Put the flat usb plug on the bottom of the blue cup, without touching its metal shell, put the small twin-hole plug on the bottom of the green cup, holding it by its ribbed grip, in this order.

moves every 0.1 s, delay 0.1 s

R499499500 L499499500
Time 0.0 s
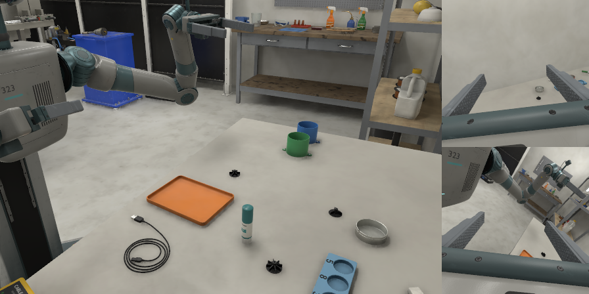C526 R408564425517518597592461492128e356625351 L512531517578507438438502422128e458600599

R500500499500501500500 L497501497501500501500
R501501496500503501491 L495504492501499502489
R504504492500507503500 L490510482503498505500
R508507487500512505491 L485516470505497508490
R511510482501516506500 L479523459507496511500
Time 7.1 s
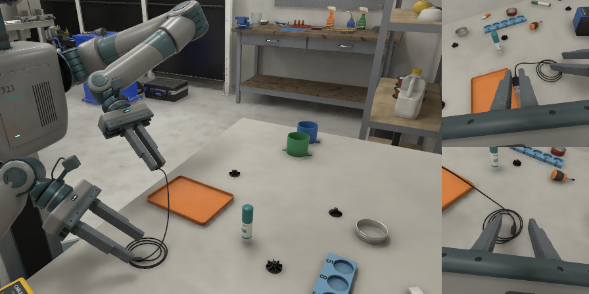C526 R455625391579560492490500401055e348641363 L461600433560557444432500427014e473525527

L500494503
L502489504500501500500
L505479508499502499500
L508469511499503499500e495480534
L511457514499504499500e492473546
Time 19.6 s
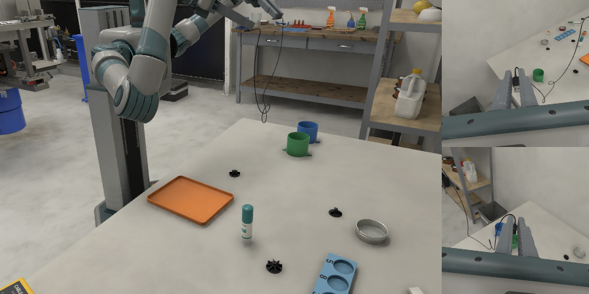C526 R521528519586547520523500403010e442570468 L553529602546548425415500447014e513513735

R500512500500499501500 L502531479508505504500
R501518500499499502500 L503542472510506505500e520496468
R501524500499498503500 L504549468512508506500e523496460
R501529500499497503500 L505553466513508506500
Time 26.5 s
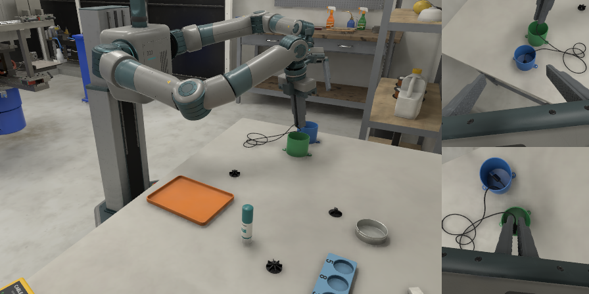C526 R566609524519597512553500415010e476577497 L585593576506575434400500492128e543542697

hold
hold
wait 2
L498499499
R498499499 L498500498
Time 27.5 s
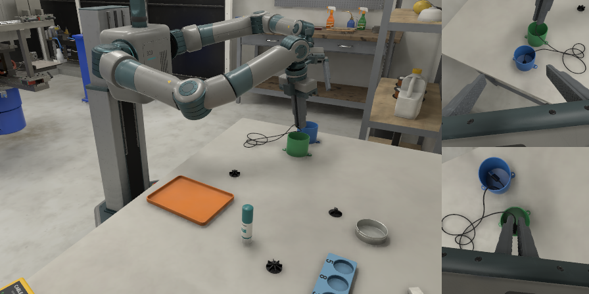C526 R566610523519597512552500415010e477577497 L585593575505575434400500492128e543543696

R500503500
R500508500
R500518500
R500526500
R500534500
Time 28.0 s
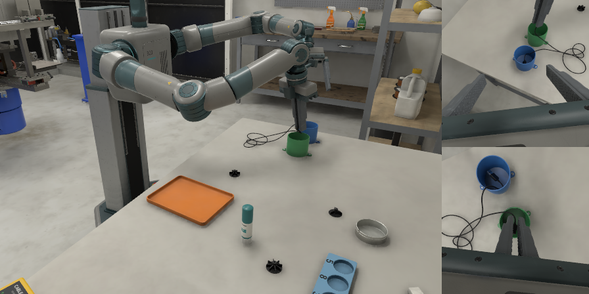C526 R567613523519597512552500415010e476578497 L585593575505575434400500492128e543543696

R501537501
R500534501
R500527501
R499517500
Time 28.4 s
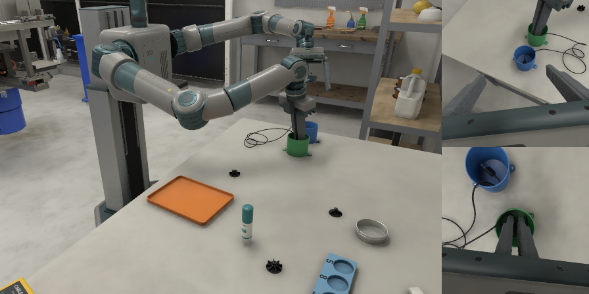C526 R567627523519597512552500415010e475586497 L585593575505575434400500492128e543543696

R499510500500499500510
R499504500500500500508
hold
hold
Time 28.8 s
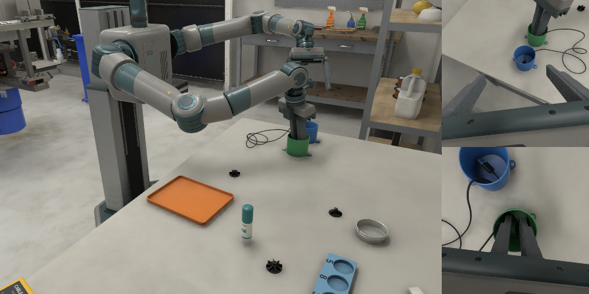C526 R567630523519598512552500415018e474587497 L585593575505575434400500492128e543543696

hold
hold
hold
R499494500
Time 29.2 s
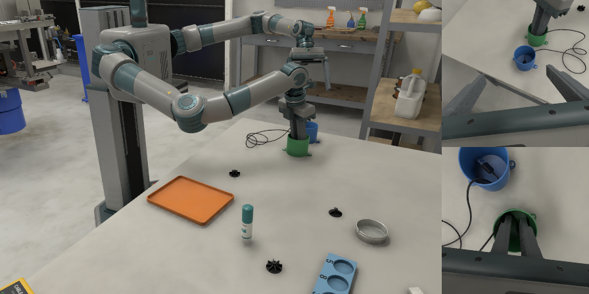C526 R567630524519597512552500415018e474587497 L585593575505575434400500492128e543543696

R498489500
R497478499
R495470498
R494461498501500498500e503485498
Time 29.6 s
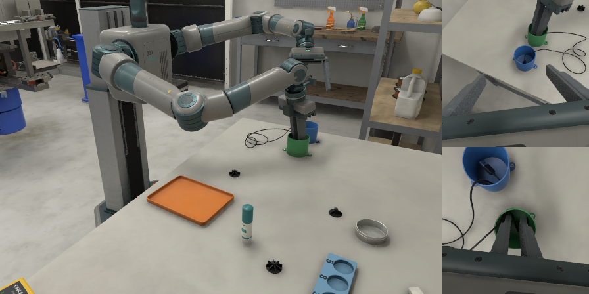C526 R567624523519597512552500415018e475584497 L585593575505575434400500492128e543543696

R493457498502500497509
R492457499504500493500
R492460499506500490540
R490466501508499486535
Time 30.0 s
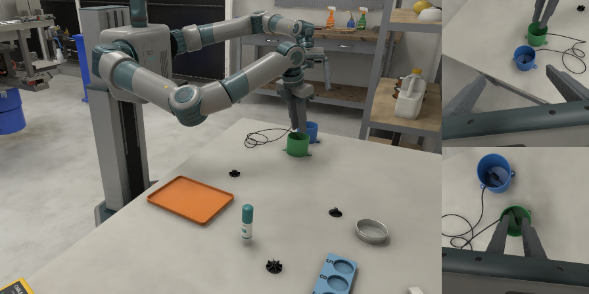C526 R565610523526595516552500415056e472581493 L585593575505574433400500492128e543543696

R490470501510499484540
R490472502511500482500
R490473502511500482537
R490475502510500483500
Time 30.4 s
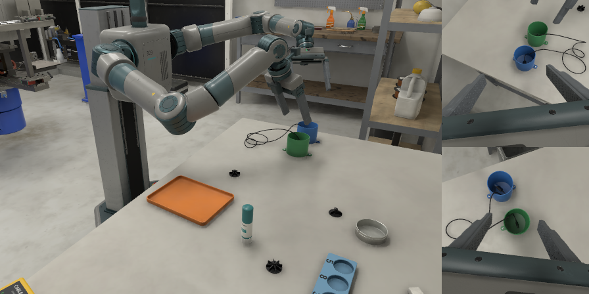C526 R562600523544586526552499415126e462586484 L585593575505575434400500492128e543543696

R491479502509499486500
R493484502507499489500
R496489501505500493500
R498494501503500496500
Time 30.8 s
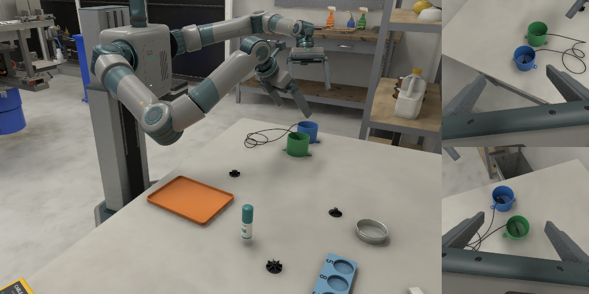C526 R559594523556576534552499415128e454591480 L585593575505575434400500492128e543543696

hold
hold
hold
hold
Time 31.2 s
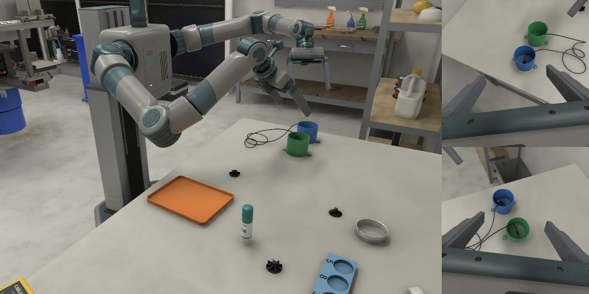C526 R559593524557574535552500415128e454592480 L585593575505575434400500492128e543543696

hold
hold
hold
hold
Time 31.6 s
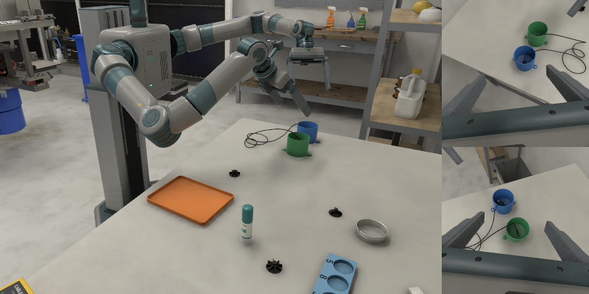C526 R559593524557574535552500415128e454592480 L585593575505575434400500492128e543543696

hold
hold
hold
hold
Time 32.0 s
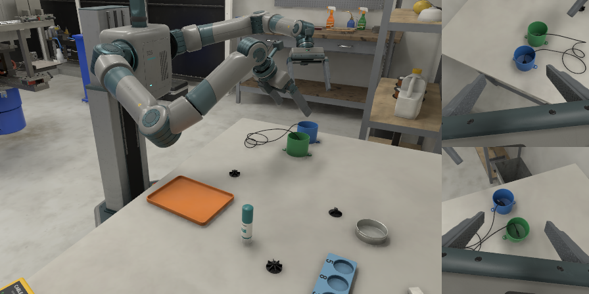C526 R559593524557574535552500415128e454592480 L585593575505575434400500492128e543543696

done
